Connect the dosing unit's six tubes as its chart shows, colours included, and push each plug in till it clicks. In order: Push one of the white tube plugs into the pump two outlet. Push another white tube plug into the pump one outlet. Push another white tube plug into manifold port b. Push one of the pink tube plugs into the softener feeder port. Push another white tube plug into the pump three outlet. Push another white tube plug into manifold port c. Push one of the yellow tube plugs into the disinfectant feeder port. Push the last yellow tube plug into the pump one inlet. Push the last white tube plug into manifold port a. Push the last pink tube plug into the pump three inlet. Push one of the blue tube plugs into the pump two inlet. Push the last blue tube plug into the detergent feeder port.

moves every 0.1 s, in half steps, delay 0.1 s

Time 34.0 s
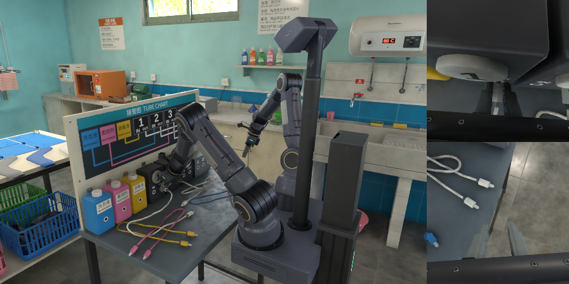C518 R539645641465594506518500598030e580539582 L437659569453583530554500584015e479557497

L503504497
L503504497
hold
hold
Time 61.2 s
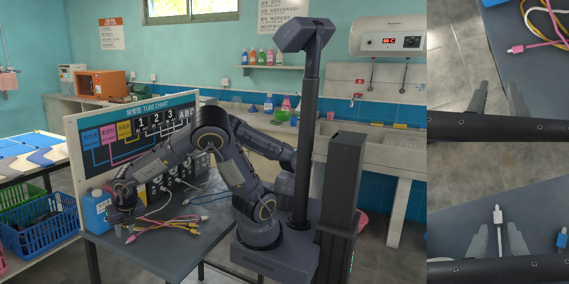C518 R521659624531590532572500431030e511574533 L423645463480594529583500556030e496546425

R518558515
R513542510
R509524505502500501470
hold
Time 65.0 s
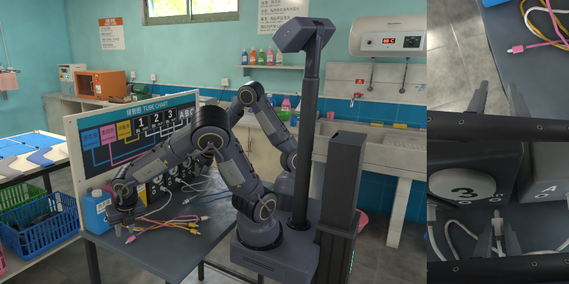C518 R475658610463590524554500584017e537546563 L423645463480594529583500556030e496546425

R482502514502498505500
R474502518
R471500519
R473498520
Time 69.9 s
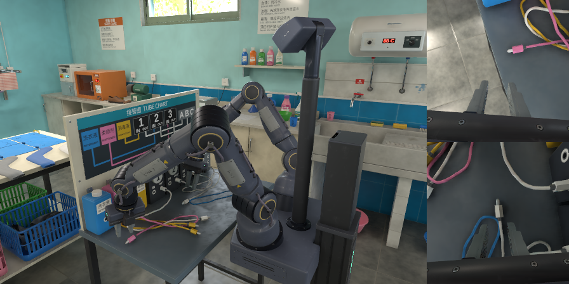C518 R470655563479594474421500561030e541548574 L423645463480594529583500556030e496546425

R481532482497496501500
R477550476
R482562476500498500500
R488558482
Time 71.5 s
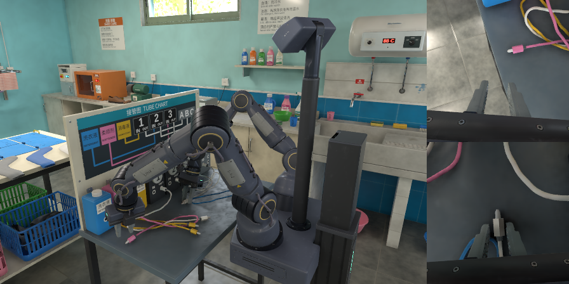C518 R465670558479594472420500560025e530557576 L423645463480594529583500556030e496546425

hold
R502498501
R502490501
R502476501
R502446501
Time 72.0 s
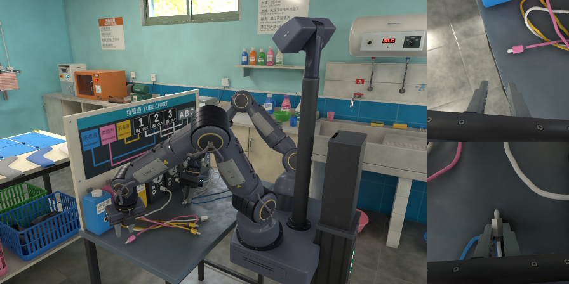C518 R465670559480594472420500560015e530557576 L423645464480594529583500556030e496546425

R504418506500502500500e538460480
R511408521500510500500
R519418544500522500500
R530448576500538500500
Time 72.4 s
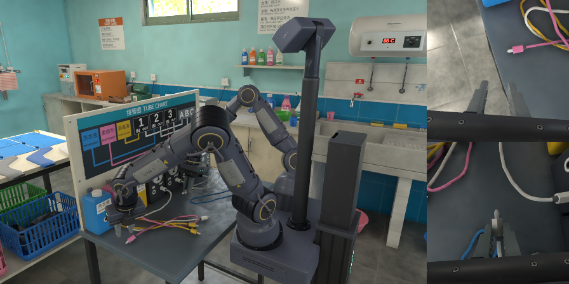C518 R466656561479594473422500562015e538549573 L423645463480594529583500556030e496546425

R541474604500552500500
R548492619500558500500
R550498625500560500500
R550500627501562498500
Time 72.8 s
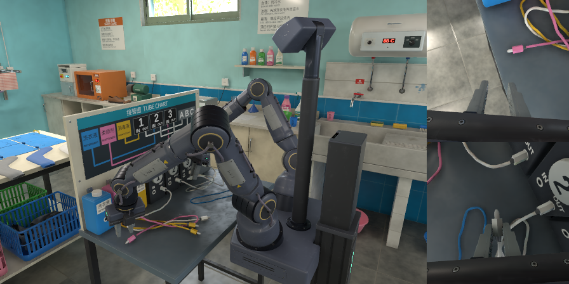C518 R473649580471594481446500584014e549544576 L423645464480594529583500556030e496546425

R551500627501562498500e519494505
R551498623501562498500
R551498623502562501500
R552498625502562501500
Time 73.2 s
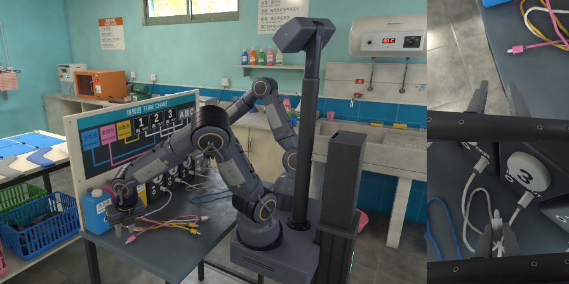C518 R483649606466594495488501599014e554543578 L423645464480594529583500556030e496546425

R553502628501562498500
R552508619501560498500
R548518613500556500500
R540534591502544501500
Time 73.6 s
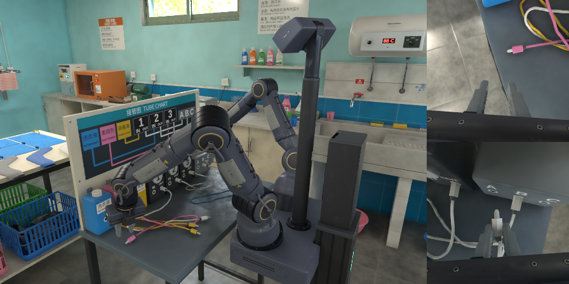C518 R493649632468594510532500595014e554544581 L423645464480594529583500556030e496546425

R529546563500532500500
R517540533
R508524512500506500500
hold
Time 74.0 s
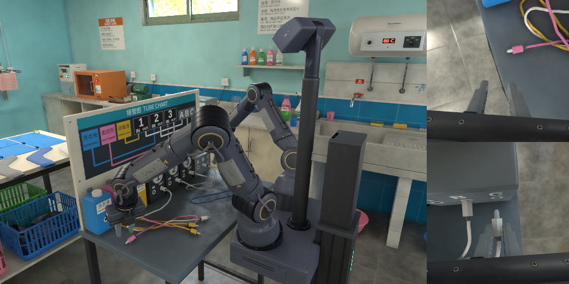C518 R499657646472594517554501584014e549550587 L423645464480594529583500556030e496546425

R501502498
hold
hold
hold
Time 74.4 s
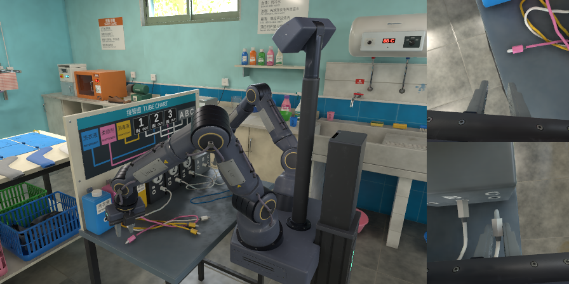C518 R500659646472594518555500584014e549551588 L423645464480594529583500556030e496546425

hold
hold
R501498496
hold
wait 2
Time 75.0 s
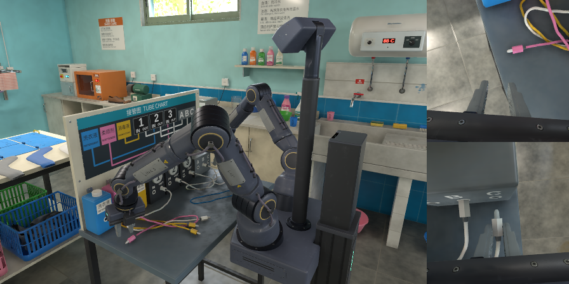C518 R499659646472594518554500584014e549550587 L423645464480594529583500556030e496546425

hold
R499500502501500503500
R496500505503498503500
R490502509505498504500
R480500514505498504500e485510505
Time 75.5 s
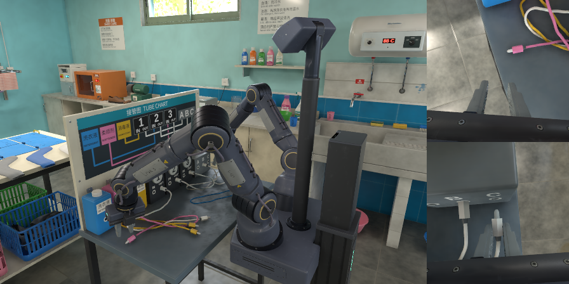C518 R499659647471594519554500584014e549551588 L423645464480594529583500556030e496546425

R473500520e478516507
R470498523e476520508
R471500519e478520507
R473500520e478518507
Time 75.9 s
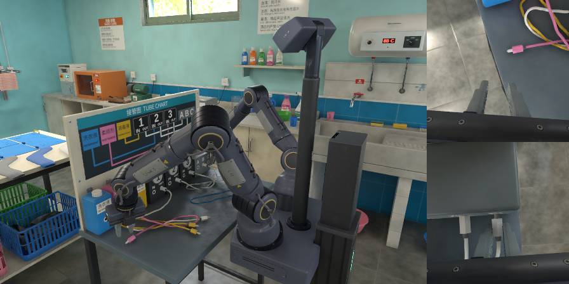C518 R494659650470593520553500585014e546553589 L423645463480594529583500556030e496546425

R476500518e485514505
R479498515e492510505
R482500514504500506500e496508505
hold
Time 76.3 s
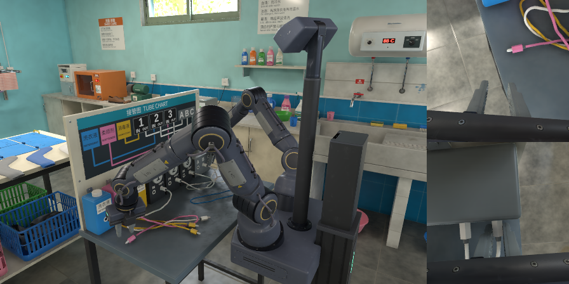C518 R492659651471594518554500584014e543555589 L423645463480594529583500556030e495546425

R487500510
R493500506
R499500502
R503500499
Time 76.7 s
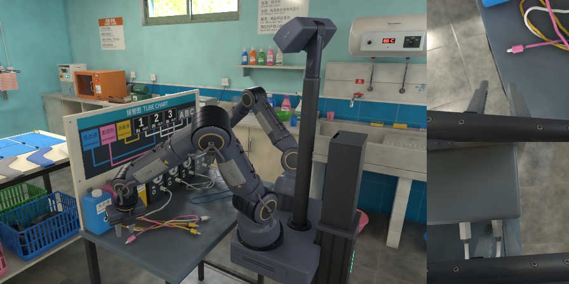C518 R492659651470593519554500584014e543555589 L423645463480594529583500556030e496546425

R503498499
R503498499
hold
hold
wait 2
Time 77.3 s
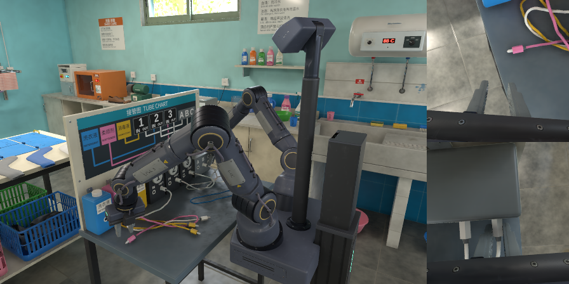C518 R492659651469593520553500584014e545554589 L423645464480594529583500556030e496546425

R504498500
hold
R507498498
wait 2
R507498498500500500512 L506498502500504500500
R507496498 L512498509500512500500
R510488497 L524500522502528501500
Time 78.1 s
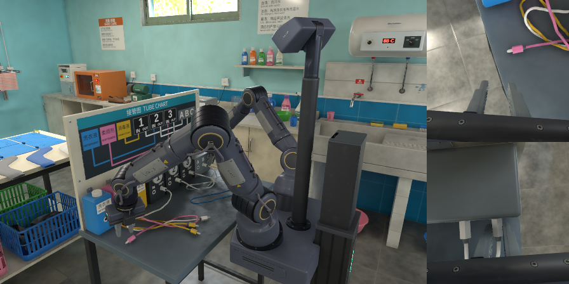C518 R492659651468593520553500585014e545554589 L423645464481594529584500555030e496546425

R513474494 L536500535502546501500
R517450489 L546500548500560500500
R525436486500498500504 L553502557500570500500
R542440486500494500500 L557502559502574501500
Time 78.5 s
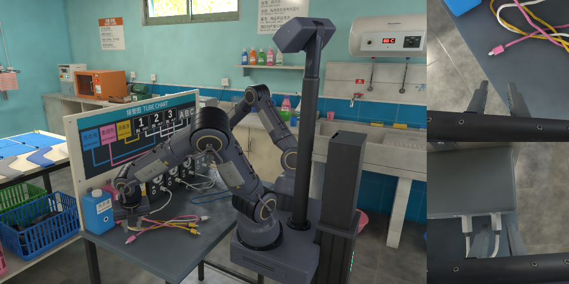C518 R495654650468593520553500585026e548551587 L429645471490594534596500529030e495547423

R560456485500488500500 L559502557502576501500
R586478484499480497500 L558500555500574500500e466528489
R605494483499474497500 L556502554500574500500e458530492
R621500482499468497500 L556502554501576498500
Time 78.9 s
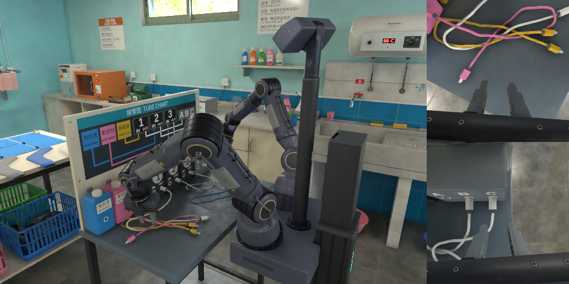C518 R506645646467593518546500589030e560543584 L441646483508593535597500476030e490551422

R621500482498468499500 L556500554501574498500
R610500483498470499500 L555500551501572498500
R595498483501474498500 L555502551502574501500
R560498489501482498500 L551502550502574501500
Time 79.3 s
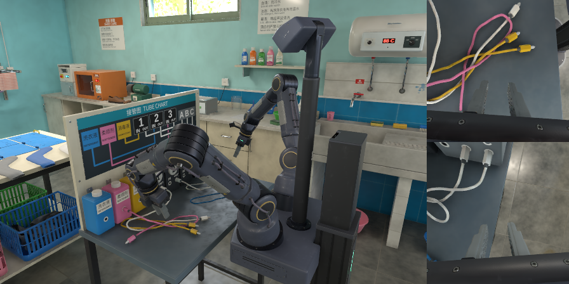C518 R530645643465593510526500597030e578540584 L452646494526593526571500429030e480557423

R534500494 L552502548501574498500
R514500497498496499500 L550506549501572498500
R504500500 L547510544500568500500
R502498501500500500500 L540522535500556500500
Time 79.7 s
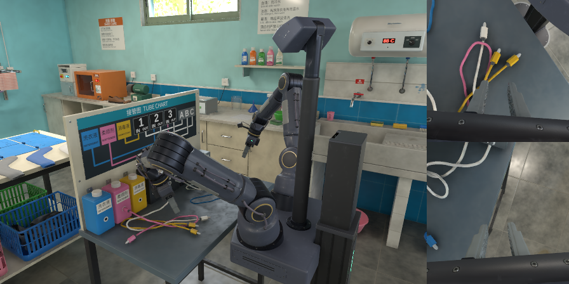C518 R539645642465593507517500599030e583539583 L462647504536593510526500403030e468564431

L527532524500538500500
L515532512500520500500e472532523
L505520504
L503510499
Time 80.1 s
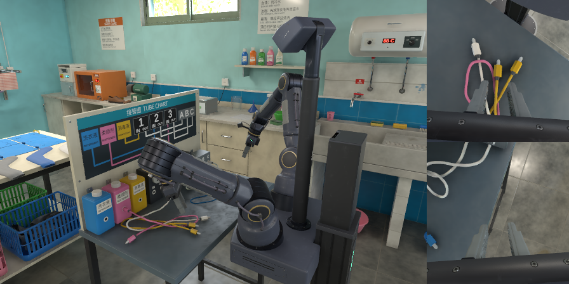C518 R539645642465593506517500599030e583539583 L468653510537593498495500400030e460570439

L501502498500500500500
hold
hold
hold
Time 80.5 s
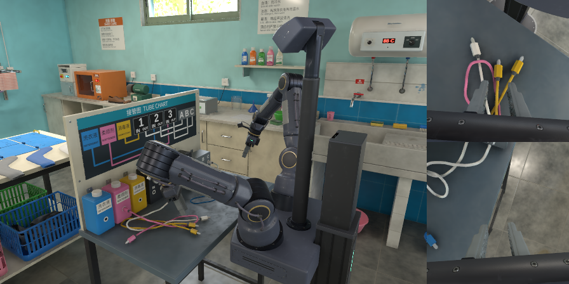C518 R539645642465593506517500599030e583539583 L468654510537593498495500400030e459572440

hold
R501500498 L501498496
R499500497
hold
L501500498
hold
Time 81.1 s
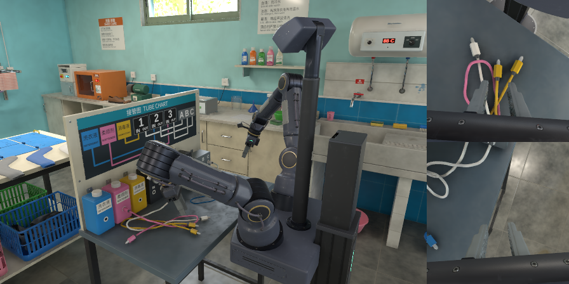C518 R539645642465594506517500599030e583539583 L468654510537593498495500400030e460571439

hold
L516504498502498501491
L533514493501498503500
L553534491500498504500
L561552492500498504500
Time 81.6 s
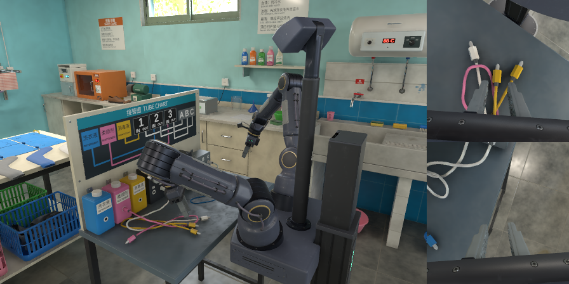C518 R539645642465594506517500599030e583539583 L472656509536593499496500400030e460571439

L552560494
L532558495
L518542498
L510522497
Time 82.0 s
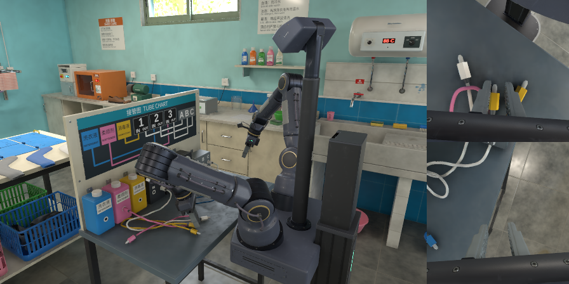C518 R539645642465594506517500599030e583539583 L481669508535594499496500400021e458573441

L504508491500508500500
L499502485500516500500
L496500477499524502500
L496500473499526502500
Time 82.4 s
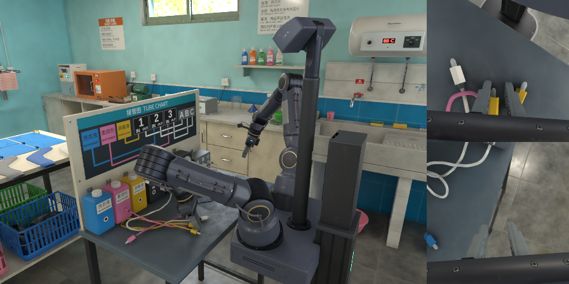C518 R539645642465593506517500599030e583539583 L482670507535594497489500401021e457575442

L496500477500520500500
L499500487500512500500
hold
hold
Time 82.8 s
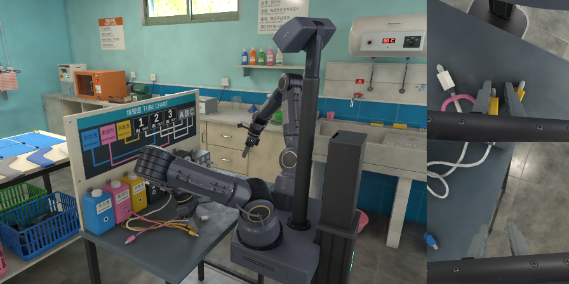C518 R539645642465593506517500599030e583539583 L481670503534594492477500403021e457575441

hold
L500500500
L500502504
L501502509500498500500
L498502510
L493502508
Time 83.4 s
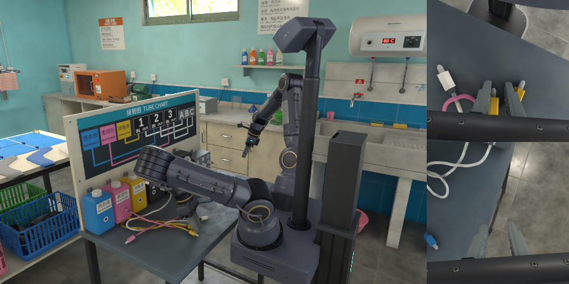C518 R539645642465593507517500599030e583539583 L481670504534594492477500403021e457576441

L484502507e494512500
L472502506
L466502506
L468502505
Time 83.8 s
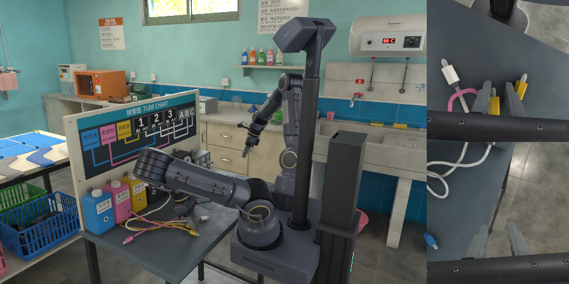C518 R539645642465593506517500599030e583539583 L479670505535593492477500403021e455577442

L482502502
L489502500
hold
hold
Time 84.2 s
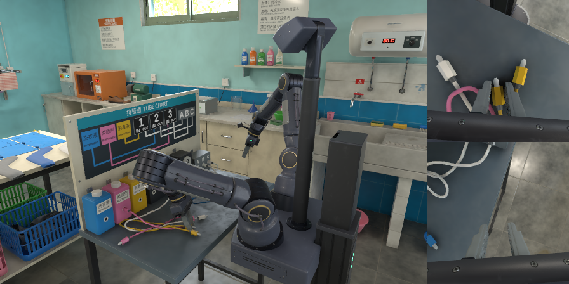C518 R539645642465593506517500599030e583539584 L475670506535593492477500403021e455578442

L496502499
hold
hold
L496502500
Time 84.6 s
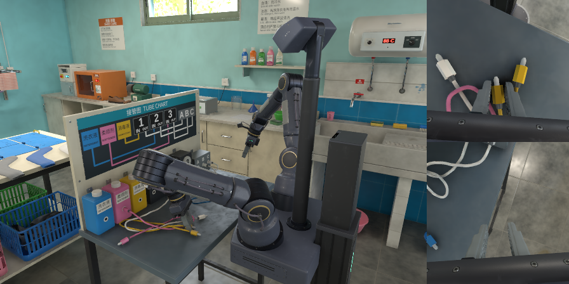C518 R539645642465593506517500599030e583539583 L474670506534594492477500403021e455578442

L491502501
L484502502
L484502502
L487502501
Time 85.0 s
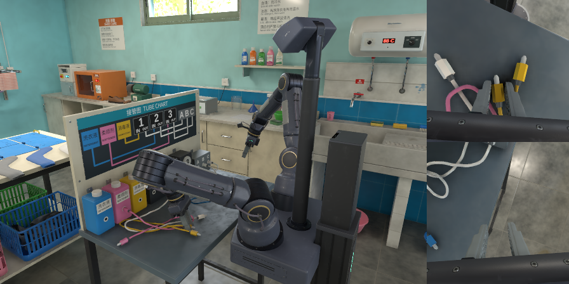C518 R539645642465593506517500599030e583539583 L473670507534594492477500403021e455579442

L491502501
L494502500
hold
hold
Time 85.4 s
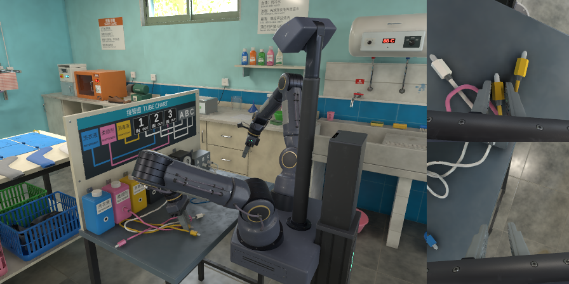C518 R539645642465593506517500599030e583539583 L471670507534594492477500403021e455579442

L496502500
L493502502
L493502502
L491502501501500503490
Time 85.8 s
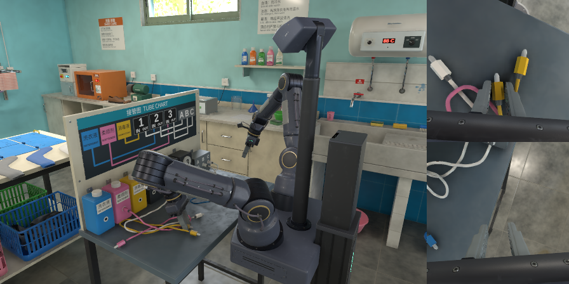C518 R539645642465593506517500599030e583539583 L471670507534594492477500403021e454579442

L494502500500500500490
L496502499500500500490
L500502500502500501491
L500500500501500503492
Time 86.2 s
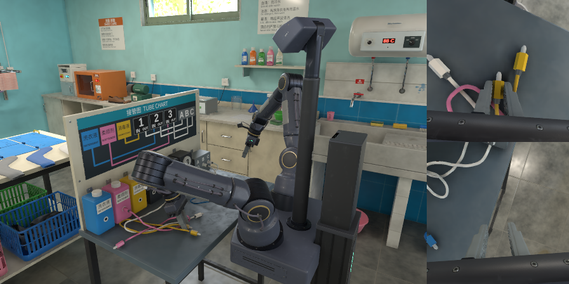C518 R539645642465593506517500599030e583539583 L470670507535593492477500403017e454580443

L500492500499500502492
L501478498
L501446498
L500420500502496501500
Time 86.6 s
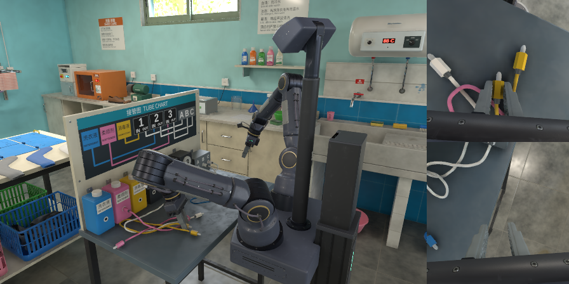C518 R539645642465594506517500599030e583539583 L469669507534594492477500403017e455578442

L497412503500486500500
L492422510501474498500e525466484
L483448517500458496500
L474476522500442496500
